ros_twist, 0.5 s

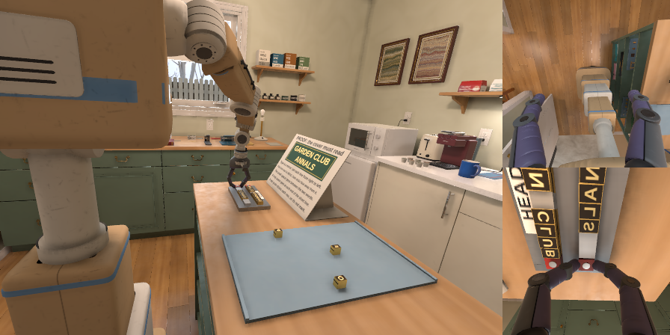R 461 -480 34, 15 1 -99, 0 100 1, 17, tips 0 -17 145, 0 17 146. L 400 89 401, 0 0 -100, 0 -100 0, 126, tips 0 75 146, 0 -74 147. Base. Camera -535 -234 416, 92 -28 -27, -28 -96 6

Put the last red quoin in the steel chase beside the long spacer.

right_twist: {linear: {x: 0.000, y: 0.000, z: -0.008}, angular: {x: 0.00, y: 0.00, z: 0.00}}
right_gripper: {position: 0.002}
right_thumb: {thumb_x: 0.000, thumb_y: -0.002, thumb_z: 0.003}
right_index: {index_x: 0.000, index_y: 0.003, index_z: 0.005}
left_twist: {linear: {x: 0.000, y: 0.000, z: 0.000}, angular: {x: 0.00, y: 0.00, z: 0.00}}
left_gripper: {position: 0.126}
left_thumb: {thumb_x: 0.000, thumb_y: 0.000, thumb_z: 0.000}
left_index: {index_x: 0.000, index_y: 0.000, index_z: 0.000}
cmd_vel: {linear: {x: 0.000, y: 0.000}, angular: {z: 0.000}}
